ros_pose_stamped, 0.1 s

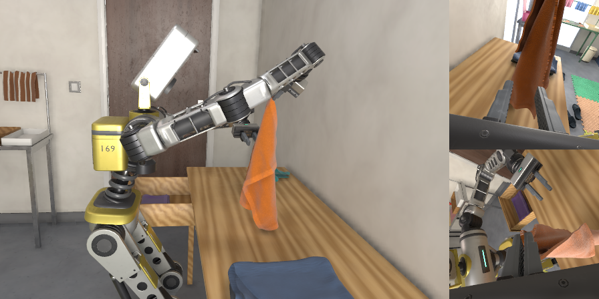R 477 -70 1266, -35 66 -67, 80 -16 -58, 3. L 460 103 1067, 17 -94 -31, -98 -18 1, 32. Base. Camera 171 -1209 1363, 13 96 -24, 99 -12 5
right_pose: {position: {x: 0.4766, y: -0.0697, z: 1.2655}, orientation: {x: -0.761, y: -0.504, z: -0.039, w: 0.406}}
right_gripper: {position: 0.0034}
left_pose: {position: {x: 0.4598, y: 0.1035, z: 1.0669}, orientation: {x: 0.622, y: -0.518, z: 0.449, w: 0.378}}
left_gripper: {position: 0.0324}
base: {forward: 0.0000, left: 0.0000, turn_left: 0.000}

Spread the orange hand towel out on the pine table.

right_pose: {position: {x: 0.4764, y: -0.0699, z: 1.2659}, orientation: {x: -0.761, y: -0.503, z: -0.038, w: 0.407}}
right_gripper: {position: 0.0000}
left_pose: {position: {x: 0.4598, y: 0.1034, z: 1.0669}, orientation: {x: 0.622, y: -0.518, z: 0.449, w: 0.379}}
